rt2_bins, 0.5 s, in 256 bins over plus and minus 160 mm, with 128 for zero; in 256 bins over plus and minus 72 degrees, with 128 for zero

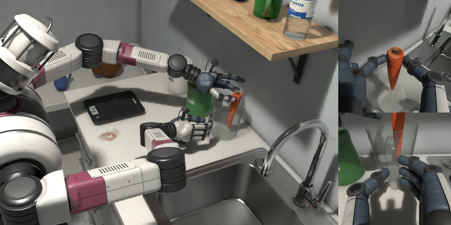R 729 52 997, 98 11 -17, 11 -99 0, 17, tips 0 -19 145, 23 14 146, 0 16 146, -23 15 146. L 841 55 1091, 68 -68 -29, -71 -70 -2, 25, tips 0 23 144, 23 -78 145, 0 -20 146, -23 -78 145. Camera 93 -884 1880, 37 71 -60, 90 -43 5

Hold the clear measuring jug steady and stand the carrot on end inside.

0 128 128 128 128 128 128 251 128 128 128 128 128 128 128 128 128 128 128 128 128 128 112 128 128 128 234 128 128 128 128 128 128 128 128 128 128 128 128
